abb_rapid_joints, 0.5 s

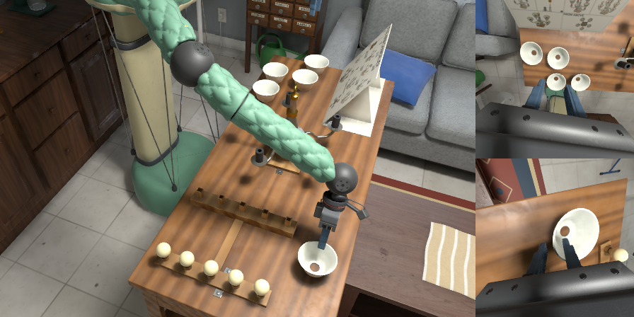R joints 74 31 -108 42 -105 64 13, 1000 -516 65, 7 -38 -92, 16 -91 38, 31. L joints 89 59 -99 129 -96 83 -110, 592 236 352, 0 0 -100, 0 -100 0, 38. Torso joints 889. Camera 1131 -1228 1101, -36 60 -72, 85 52 1
T_ROB_R: MoveAbsJ [74.0,30.5,-108.2,41.9,-104.7,64.4,12.7], vmax, fine, tool0;
T_ROB_R: g_MoveTo 30.5;
T_ROB_L: MoveAbsJ [89.4,59.4,-98.6,129.4,-96.5,82.9,-109.6], vmax, fine, tool0;
T_ROB_L: g_MoveTo 38.2;
Set_torso [888.9];

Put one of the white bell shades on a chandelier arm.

T_ROB_R: MoveAbsJ [73.1,29.8,-108.0,39.9,-104.4,63.6,11.7], vmax, fine, tool0;
